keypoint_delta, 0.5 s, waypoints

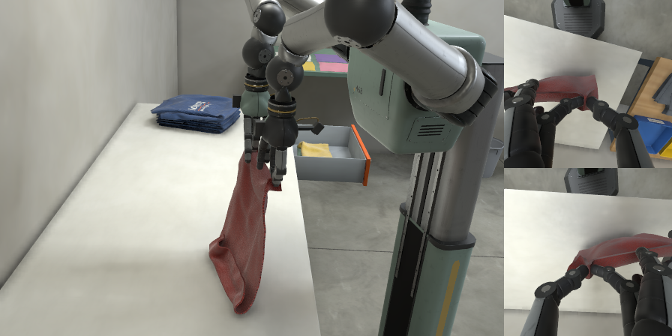R 27 488 1225, 0 100 0, 12 0 -99, 1, tips 0 -8 143, 23 78 145, 0 11 145, -23 78 145. L 75 486 1030, -1 100 0, 14 0 -99, 1, tips 0 6 144, 23 -79 145, 0 -13 145, -23 -77 145. Base. Camera 1625, 2 41 91, 100 -5 0

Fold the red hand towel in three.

R517413503501500496500500505t500522487i500500500m500465478r500500500 L516412504502501505503501496t500477486i500499500m500538477r500499500 B500500500
